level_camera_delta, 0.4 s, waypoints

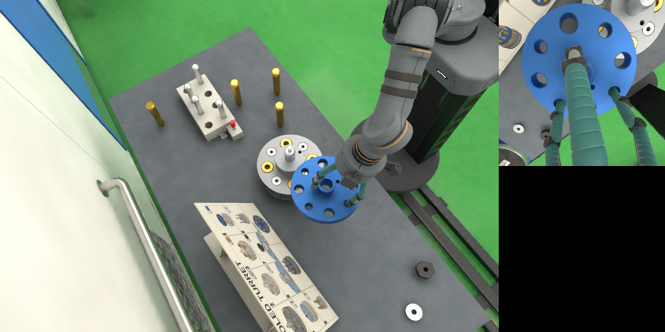R 129 934 365, -24 97 -1, -51 -12 85, 98. Base. Camera 1122, -10 90 42, 99 11 0

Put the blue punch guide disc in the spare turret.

R417447618500491502491 B500500500
